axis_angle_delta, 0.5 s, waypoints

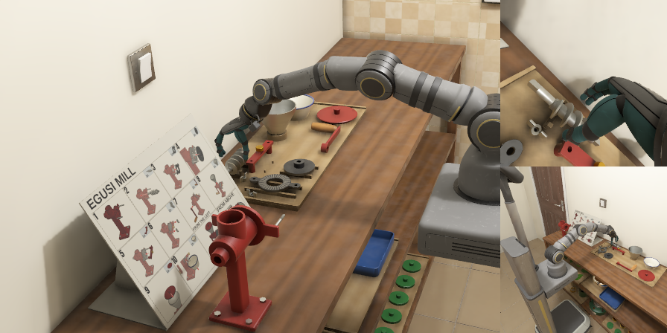R 711 -42 71, 2 0 -100, 100 0 2, 57, tips 13 5 105, 18 74 106, 3 75 105. Base. Camera -59 1409 909, 39 -79 -47, -91 -41 -8

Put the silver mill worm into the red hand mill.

position: 0.1 0.0 -2.6; rotation: 0.09 -1.00 -0.04 0.3; gripper: 5.7; thumb: 0.0 0.0 0.0; index: 0.0 0.0 0.0; middle: 0.0 0.0 0.0
base: 0.0 0.0 0.0
